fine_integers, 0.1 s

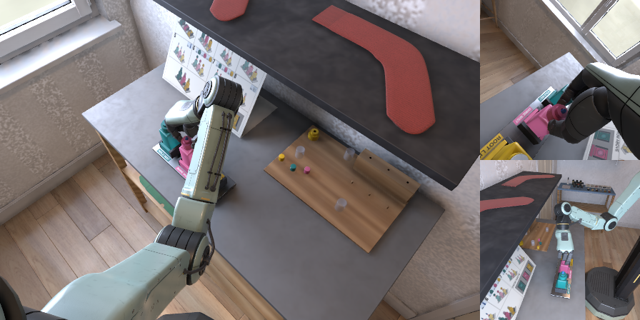R 417 463 137, 2 1 -100, -45 89 0, 15, tips 20 33 148, 20 81 150, 8 54 76, -14 51 67. Base. Camera 237 -91 888, 30 46 -83, 83 -56 -1
41687,46338,13733,-7281,30346,92,1495,2012,3342,14815,2010,8108,14965,794,5386,7614,-1355,5137,6709,0,0,0

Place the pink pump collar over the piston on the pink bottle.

41704,46337,13739,-5548,30708,71,0,2147,4465,14526,2171,6939,14687,794,5388,7605,-1350,5052,6764,0,-1,1
